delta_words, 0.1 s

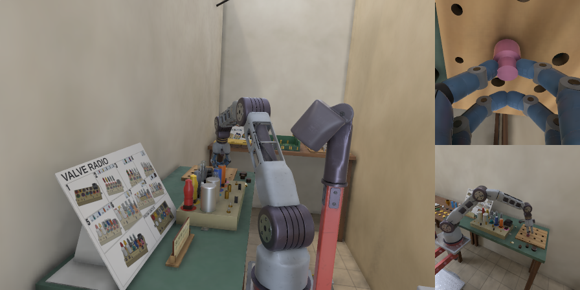R 28 377 1471, -3 95 31, -100 0 -9, 15, tips 18 -15 146, 18 16 146, -18 4 142, -18 -6 142. Base. Camera 426, 1 18 98, 100 -4 0

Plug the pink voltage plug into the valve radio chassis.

R right 1 up 23 near 4 close 15t500523488i500466481m500478487r500521487
